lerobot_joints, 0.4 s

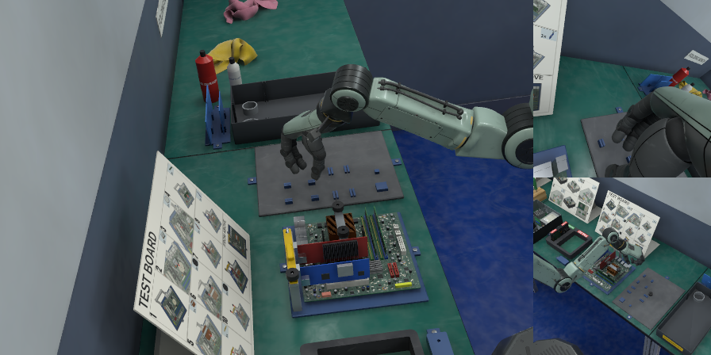R joints -1 21 96 -21 -86 34, 693 -46 137, 0 1 -100, 80 -60 -1, 30, tips 19 32 149, 31 81 150, 8 80 150, -13 48 79. Torso joints 709. Base. Camera 490 1070 991, 20 -77 -61, -98 -16 -12
{"j1.pos": -1.1, "j2.pos": 20.8, "j3.pos": 95.6, "j4.pos": -21.4, "j5.pos": -86.2, "j6.pos": 33.9, "grip.pos": 26, "thumb_x.pos": 19.5, "thumb_y.pos": 31.8, "thumb_z.pos": 148.6, "index_x.pos": 31.1, "index_y.pos": 80.5, "index_z.pos": 150.0, "middle_x.pos": 8.4, "middle_y.pos": 80.3, "middle_z.pos": 150.1, "ring_x.pos": -13.2, "ring_y.pos": 48.3, "ring_z.pos": 79.3, "t1.pos": 708.5, "forward.pos": 0.0, "left.pos": 0.0, "turn_left.pos": 0.0}

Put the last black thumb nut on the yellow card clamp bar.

{"j1.pos": 5.7, "j2.pos": 23.6, "j3.pos": 88.2, "j4.pos": -26.8, "j5.pos": -85.7, "j6.pos": 44.0, "grip.pos": 26, "thumb_x.pos": 19.8, "thumb_y.pos": 32.4, "thumb_z.pos": 149.0, "index_x.pos": 31.1, "index_y.pos": 80.5, "index_z.pos": 150.0, "middle_x.pos": 8.1, "middle_y.pos": 80.8, "middle_z.pos": 149.4, "ring_x.pos": -13.2, "ring_y.pos": 48.3, "ring_z.pos": 79.4, "t1.pos": 708.5, "forward.pos": -0.1, "left.pos": 0.0, "turn_left.pos": 0.0}
